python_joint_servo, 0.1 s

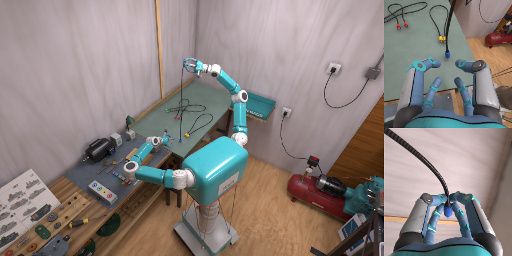R joints 132 65 -68 73 101 -36 47, 518 -134 1573, 75 64 13, 22 -43 87, 14, tips 0 -10 122, 11 0 122, 0 17 124, -18 0 124. L joints 73 55 -66 105 -67 37 -78, 478 35 976, 10 -84 -53, -65 -46 60, 42, tips 0 28 123, 27 0 123, 0 -27 123, -28 0 123. Torso joints 384. Base. Camera -589 772 2226, 56 -51 -65, -65 -76 4
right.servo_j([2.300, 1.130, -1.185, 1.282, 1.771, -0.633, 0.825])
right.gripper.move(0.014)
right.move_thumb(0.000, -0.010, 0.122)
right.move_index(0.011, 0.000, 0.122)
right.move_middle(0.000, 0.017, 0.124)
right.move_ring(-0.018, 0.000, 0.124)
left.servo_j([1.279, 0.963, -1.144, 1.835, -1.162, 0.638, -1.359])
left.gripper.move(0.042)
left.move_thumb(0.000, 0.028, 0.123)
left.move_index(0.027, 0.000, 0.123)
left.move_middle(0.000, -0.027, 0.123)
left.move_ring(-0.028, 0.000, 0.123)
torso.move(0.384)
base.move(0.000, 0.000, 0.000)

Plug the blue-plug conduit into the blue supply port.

right.servo_j([2.268, 1.171, -1.173, 1.324, 1.777, -0.620, 0.816])
right.gripper.move(0.000)
right.move_thumb(0.000, 0.011, 0.108)
right.move_index(-0.020, 0.000, 0.099)
right.move_middle(0.000, -0.020, 0.097)
right.move_ring(0.019, 0.000, 0.097)
left.servo_j([1.280, 0.964, -1.144, 1.836, -1.162, 0.639, -1.358])
left.move_middle(0.000, -0.028, 0.123)
